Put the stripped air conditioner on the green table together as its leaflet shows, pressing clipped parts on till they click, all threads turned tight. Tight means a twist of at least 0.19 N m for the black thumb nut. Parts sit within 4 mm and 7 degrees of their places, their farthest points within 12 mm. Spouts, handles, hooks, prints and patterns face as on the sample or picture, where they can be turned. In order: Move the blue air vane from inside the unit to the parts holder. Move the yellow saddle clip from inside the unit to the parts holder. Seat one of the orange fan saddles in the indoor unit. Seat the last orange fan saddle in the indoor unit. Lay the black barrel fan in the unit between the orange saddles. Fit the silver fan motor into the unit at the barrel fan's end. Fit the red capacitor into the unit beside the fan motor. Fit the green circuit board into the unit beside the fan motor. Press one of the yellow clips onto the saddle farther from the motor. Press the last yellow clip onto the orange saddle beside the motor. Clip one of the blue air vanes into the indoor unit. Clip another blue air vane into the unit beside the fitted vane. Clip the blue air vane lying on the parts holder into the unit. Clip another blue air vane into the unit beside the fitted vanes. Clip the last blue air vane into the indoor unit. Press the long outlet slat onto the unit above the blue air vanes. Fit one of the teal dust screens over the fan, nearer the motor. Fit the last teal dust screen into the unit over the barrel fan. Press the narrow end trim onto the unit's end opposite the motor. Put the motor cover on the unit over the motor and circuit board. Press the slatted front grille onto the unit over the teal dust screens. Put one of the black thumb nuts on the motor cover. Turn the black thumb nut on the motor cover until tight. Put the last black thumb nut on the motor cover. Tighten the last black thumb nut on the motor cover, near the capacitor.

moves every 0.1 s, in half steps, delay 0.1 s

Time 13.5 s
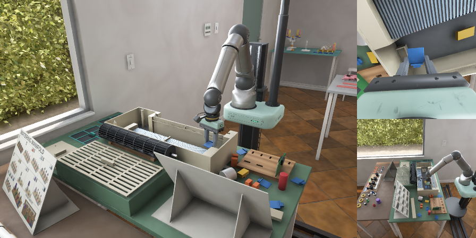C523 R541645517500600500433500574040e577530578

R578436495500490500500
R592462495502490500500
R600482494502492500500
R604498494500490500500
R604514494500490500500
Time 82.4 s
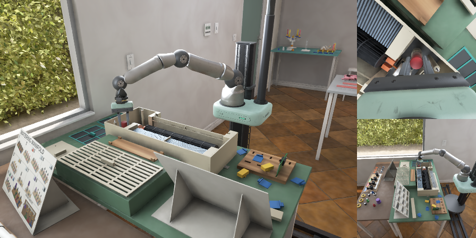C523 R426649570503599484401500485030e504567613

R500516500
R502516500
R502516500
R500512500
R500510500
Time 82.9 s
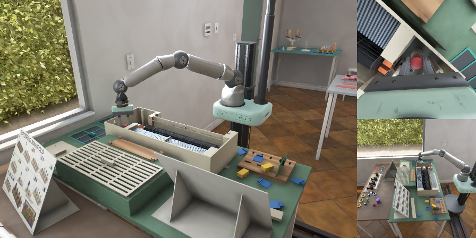C523 R426653570503599484401500485030e504569613

R500506500
hold
hold
R500502500500500500513
R500500500
hold
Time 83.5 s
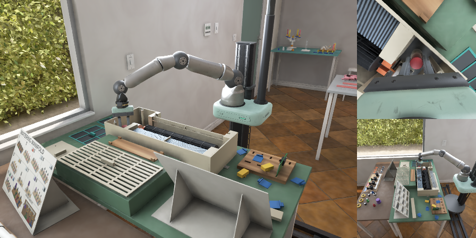C523 R426654570503599484401500485043e504569613

R500498500
hold
hold
R500486500
R500470500
R500450500
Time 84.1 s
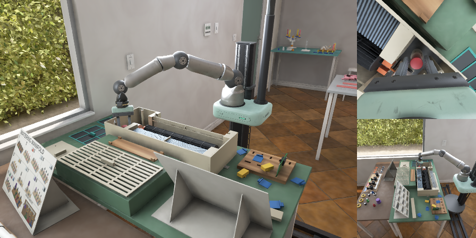C523 R426652570503599484401500485043e504567614

R502436498502502500500
R524438491504508500500
R551450478504516500500
R575470467504516500500
R589490461504512500500
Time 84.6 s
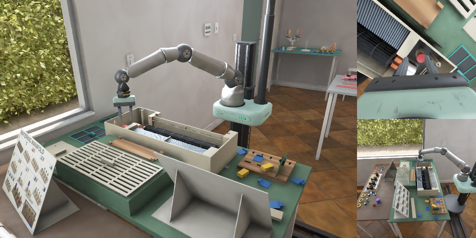C523 R434637566501599486400500493043e513553612

R596500458504512500500
R598502458504512500500
R596502458504510500500
R596500458504510500497
R598500458504512500497
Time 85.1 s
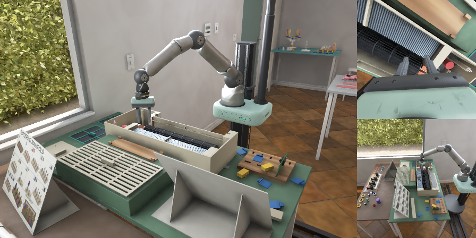C523 R460637554499599490400499504040e530538606

R598502458504512500500
R596502458504510500500
R596500458504510500500e557478474
R598500456504510500500
R598502456502510500500
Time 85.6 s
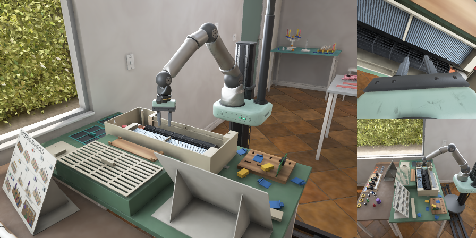C523 R488637542497600493401498515040e546531599

R596502458502512500500
R596500458504512500500
R598502458504510500500
R596502458502510500500
R596500458502510502500
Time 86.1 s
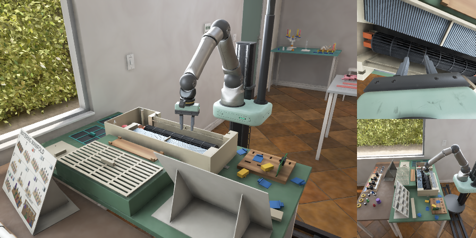C523 R515638530496600497403497525040e559528594

R598500458504510502500
R598502458504512500500
R596502456502512500500
R596500456502510502500
R598502458502510502500
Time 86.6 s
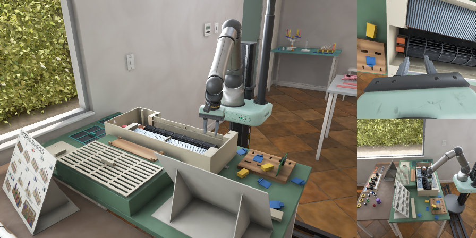C523 R542638518494600500407495535040e573529587

R598504458502512502500
R596504458504512500500
R596504458504510500500
R596506458502510502500
R598508458502510502500
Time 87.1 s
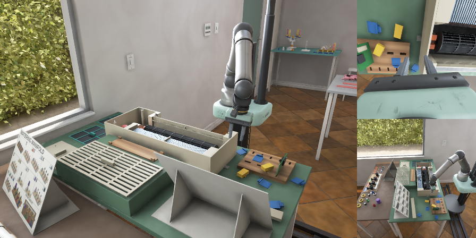C523 R569639506492600503411492545040e585534579

R598510458502510502500
R596512458502510502500
R596510458502512502500
R594510457502512502500
R589510461502510502500
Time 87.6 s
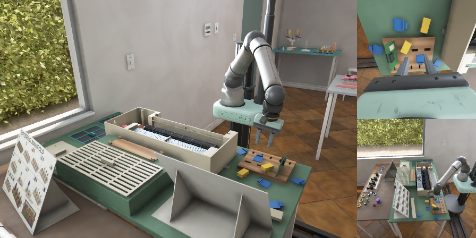C523 R596641494491599507417488554040e598545570

R573508469500508502500
R553506476500506500500
R528502487
R510502494500500500500
hold
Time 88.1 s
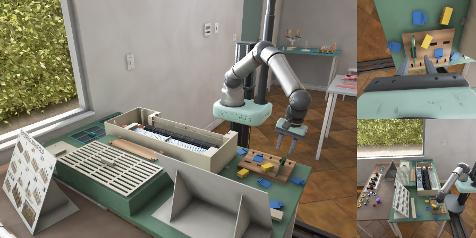C523 R611643487490599508420487559040e605552565

R500500500
hold
hold
hold
R500508498
R502520496
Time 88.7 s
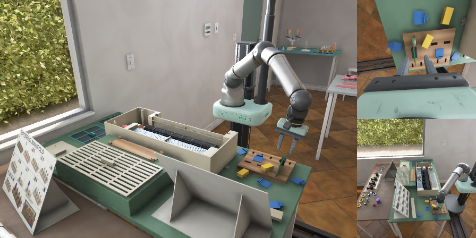C523 R611643487490599508420487559040e605552565

R502536496
R500548498500500502500
R498550502
R496546504
R496532502
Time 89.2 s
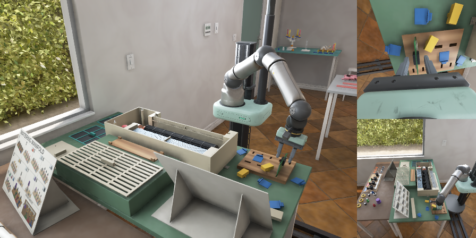C523 R611655487489599508420486559040e606558562

R498522502
hold
R500502500
R500500500500500500460
hold
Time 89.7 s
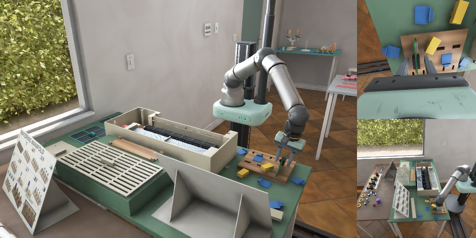C523 R611658487489599508420486559022e606559562

hold
hold
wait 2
R500486500
R498470500
R492448504
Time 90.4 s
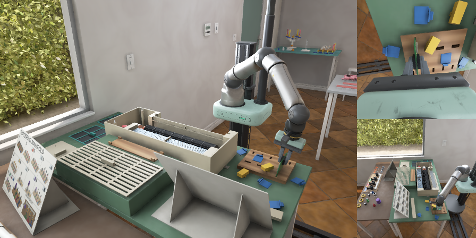C523 R611655487489599508420486559017e605557562

R482434511
R455436526
R428448541500500498500
R416452549
R416454551
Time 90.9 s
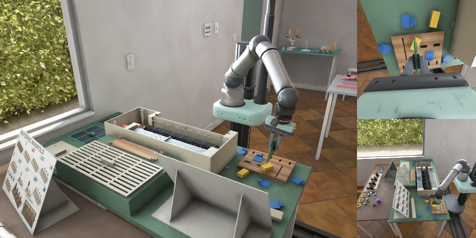C523 R596639495490599508420488559017e598542572

R416456549500500500500
R416454549500500498500
R416456551e470456549
R416460551500500498500
R414464551
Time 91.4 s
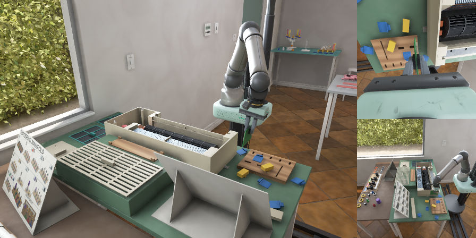C523 R573627510492599507420489558017e588528586

R410470553498502500500
R408480553
R408486553500500498500
R408494553
R408498555
